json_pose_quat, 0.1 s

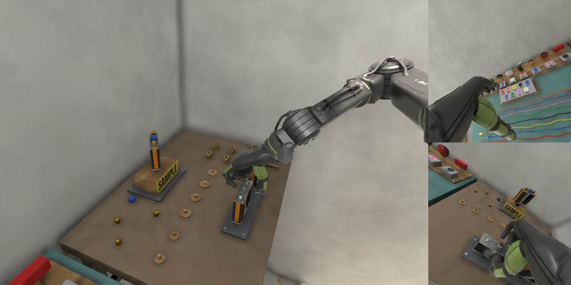R 379 -356 105, 2 12 -99, 97 -23 -1, 23, tips 17 21 106, 17 73 108, 7 43 74, -10 40 66, -22 39 59. L 512 320 382, 0 0 -100, -100 0 0, 96, tips 15 12 123, 21 -106 124, 4 -106 125, -13 -107 122, -28 -104 102. Base. Camera 401 137 547, 11 -85 -52, -99 -14 3
{"right": {"position": [0.379, -0.356, 0.105], "rotation": [0.041, -0.784, -0.618, -0.044], "gripper": 0.023, "thumb": [0.017, 0.021, 0.106], "index": [0.017, 0.073, 0.108], "middle": [0.007, 0.043, 0.074], "ring": [-0.010, 0.040, 0.066], "little": [-0.022, 0.039, 0.059]}, "left": {"position": [0.512, 0.320, 0.382], "rotation": [0.001, 0.707, -0.707, 0.000], "gripper": 0.096, "thumb": [0.015, 0.012, 0.123], "index": [0.021, -0.106, 0.124], "middle": [0.004, -0.106, 0.125], "ring": [-0.013, -0.107, 0.122], "little": [-0.028, -0.104, 0.102]}, "base": [0.000, 0.000, 0.000]}

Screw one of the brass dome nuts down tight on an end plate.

{"right": {"position": [0.386, -0.355, 0.125], "rotation": [0.038, -0.776, -0.628, -0.044], "index": [0.017, 0.074, 0.108], "middle": [0.007, 0.044, 0.073], "little": [-0.021, 0.039, 0.059]}}
